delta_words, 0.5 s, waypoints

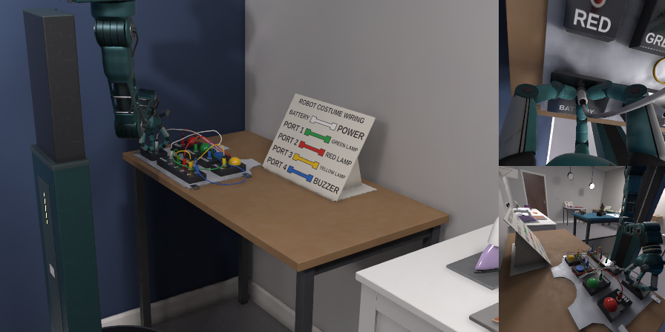R -360 791 2477, 15 99 8, 29 4 -96, 18, tips 0 -18 136, 15 9 136, -14 8 135. Base. Camera 825, 0 33 94, 100 0 0

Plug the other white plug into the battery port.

R right 2 up 12 away 3 tipnear 5 tipleft 8 close 1t500501500i500500500m499500501 B500500500
